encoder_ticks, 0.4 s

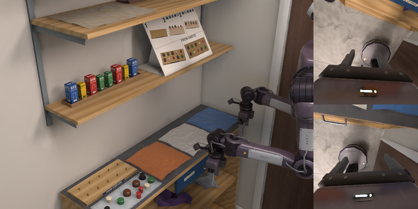R joints -6 -8 20 104 -45 -97 24, 390 -267 922, 0 0 -100, 0 -100 0, 110. L joints -12 -2 2 107 -14 -95 12, 388 213 923, 1 1 -100, 0 -100 -1, 66. Torso joints 916. Base. Camera -16 1501 1966, 42 -79 -45, -89 -46 -1
1975,1960,2278,3228,1536,945,2318,110,1913,2030,2073,3267,1884,967,2182,66,916,0,0,2048

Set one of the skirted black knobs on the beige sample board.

1977,1963,2274,3224,1537,944,2321,110,1917,2029,2076,3262,1884,967,2180,66,916,44,45,2024
